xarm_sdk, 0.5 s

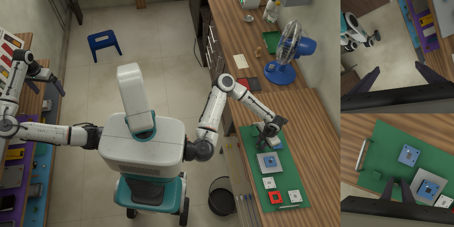R 244 -566 845, 0 0 -100, -87 -49 0, 25. L 286 540 1098, 0 0 -100, 0 100 0, 128. Base. Camera -359 -191 2139, 50 9 -86, 14 -99 -3
right.set_servo_cartesian([244.0, -565.7, 844.7, 179.9, -0.2, -60.6])
right.set_gripper_position(163)
left.set_servo_cartesian([286.1, 539.9, 1098.5, 180.0, 0.0, -180.0])
left.set_gripper_position(850)
base.move(0.0, 0.0, 0.0)

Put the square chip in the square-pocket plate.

right.set_servo_cartesian([243.9, -565.7, 850.8, 179.9, -0.2, -60.6])
right.set_gripper_position(136)
base.move(-0.2, 0.1, 0.0)
